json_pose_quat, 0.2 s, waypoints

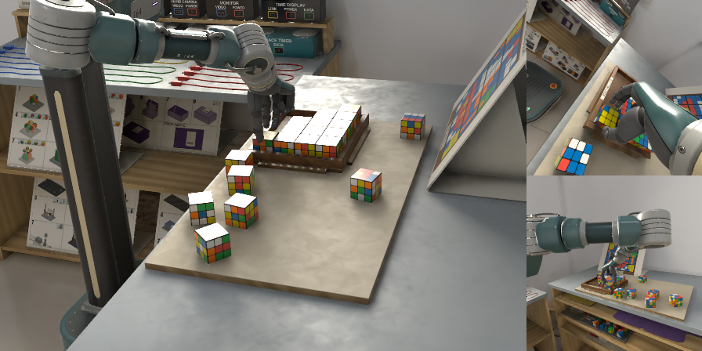R 431 -131 75, -3 1 -100, -3 100 1, 48, tips 15 15 124, 24 78 126, 7 78 126, -10 40 66, -21 39 59. Base. Camera 942 -1360 657, -35 82 -46, 93 36 -6
{"arm": {"position": [0.431, -0.131, 0.075], "rotation": [0.016, 0.014, -1.000, -0.004], "gripper": 0.048, "thumb": [0.015, 0.015, 0.124], "index": [0.024, 0.078, 0.126], "middle": [0.007, 0.078, 0.126], "ring": [-0.010, 0.040, 0.066], "little": [-0.021, 0.039, 0.059]}, "base": [0.000, 0.000, 0.000]}

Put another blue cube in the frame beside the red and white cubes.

{"arm": {"position": [0.444, -0.122, 0.094], "rotation": [0.006, 0.014, -1.000, 0.001], "gripper": 0.051, "thumb": [0.015, 0.014, 0.124], "index": [0.024, 0.080, 0.126], "middle": [0.007, 0.080, 0.126], "little": [-0.021, 0.040, 0.058]}}
